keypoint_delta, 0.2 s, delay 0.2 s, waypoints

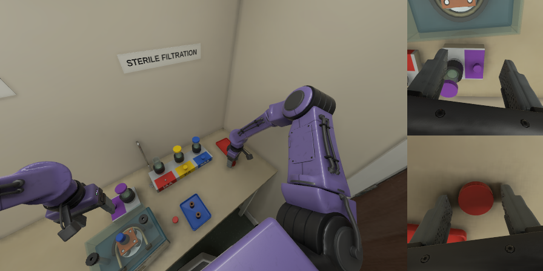R 174 676 486, 0 100 0, -64 0 -77, 64. L -327 465 136, 0 100 0, -89 0 -45, 68. Base. Camera 695, 0 69 73, 100 0 0

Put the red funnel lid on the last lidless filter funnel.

R501505500481499481515499521 L499500500501500500501500499 B500500500
